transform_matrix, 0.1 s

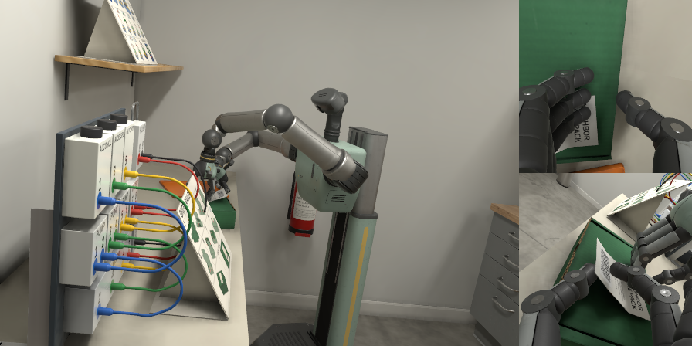R 465 -97 962, 7 97 -22, 77 9 63, 11, tips 0 -16 145, 23 89 140, 0 12 147, -23 89 139. L 568 -21 944, 11 -2 -99, 99 -6 11, 25, tips 0 20 145, 23 -21 147, 0 -23 147, -23 -22 147. Base. Camera 912 1725 1451, -31 -93 -21, -95 29 13
right matrix: -0.632 0.772 0.066 0.465 0.212 0.090 0.973 -0.097 0.746 0.629 -0.220 0.962; gripper: 0.011; thumb: 0.000 -0.016 0.145; index: 0.023 0.089 0.140; middle: 0.000 0.012 0.147; ring: -0.023 0.089 0.139
left matrix: 0.063 0.992 0.112 0.568 0.998 -0.061 -0.015 -0.021 -0.008 0.113 -0.994 0.944; gripper: 0.025; thumb: 0.000 0.020 0.145; index: 0.023 -0.021 0.147; middle: 0.000 -0.023 0.147; ring: -0.023 -0.022 0.147
base: 0.000 0.000 0.000

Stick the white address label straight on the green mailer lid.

right matrix: -0.631 0.774 0.062 0.461 0.209 0.092 0.974 -0.108 0.748 0.627 -0.219 0.964; gripper: 0.022; thumb: 0.000 -0.024 0.144; index: 0.023 0.101 0.132; middle: 0.000 0.016 0.147; ring: -0.023 0.101 0.130
left matrix: 0.063 0.991 0.116 0.568 0.998 -0.063 -0.007 -0.019 0.000 0.116 -0.993 0.934; gripper: 0.029; thumb: 0.000 0.020 0.146; index: 0.023 -0.024 0.148; middle: 0.000 -0.028 0.149; ring: -0.023 -0.028 0.149
